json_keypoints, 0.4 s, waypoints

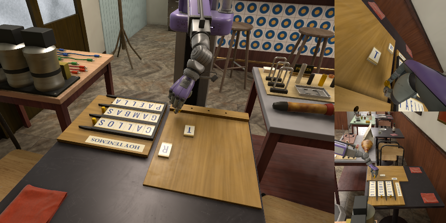R 644 69 47, -5 -24 -97, 98 -21 0, 0, tips 15 36 122, 16 64 122, 6 34 79, -8 30 71, -17 31 63. Base. Camera 1374 218 545, -80 -21 -57, -28 96 3
{"arm": {"points": [650.5, 98.0, 163.4, 634.5, 71.2, 47.1, 654.1, 67.0, 47.1], "thumb": [15.4, 35.8, 121.7], "index": [15.5, 63.6, 122.2], "middle": [6.2, 33.9, 78.7], "ring": [-8.1, 29.9, 71.1], "little": [-17.3, 31.3, 63.4]}, "base": [0.0, 0.0, 0.000]}

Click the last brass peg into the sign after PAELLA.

{"arm": {"points": [664.0, 171.8, 147.1, 640.3, 113.3, 44.6, 660.3, 109.0, 44.4], "thumb": [15.4, 40.8, 120.7], "index": [16.0, 58.8, 121.8], "middle": [6.3, 33.4, 77.4], "ring": [-8.1, 29.9, 68.6], "little": [-16.3, 31.3, 63.5]}, "base": [-0.1, -0.2, 0.000]}
